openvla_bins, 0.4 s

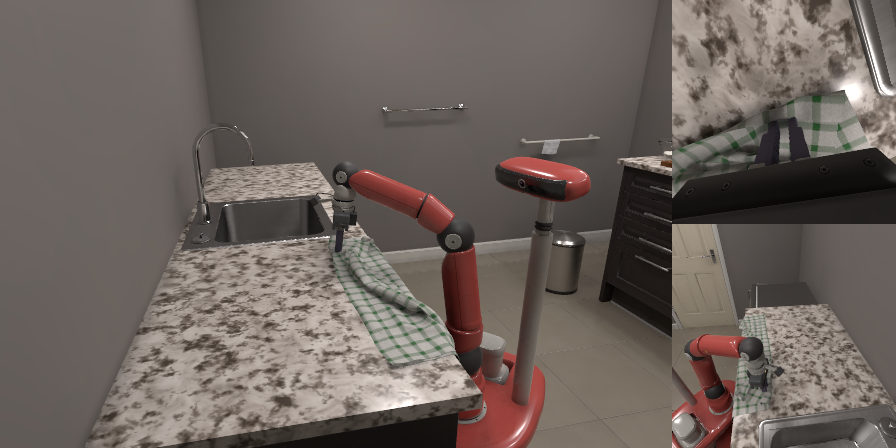R 8 69 1297, -9 94 34, 6 -33 94, 14. Camera 1415, -3 -94 -33

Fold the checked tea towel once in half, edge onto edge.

134 100 100 129 70 127 73
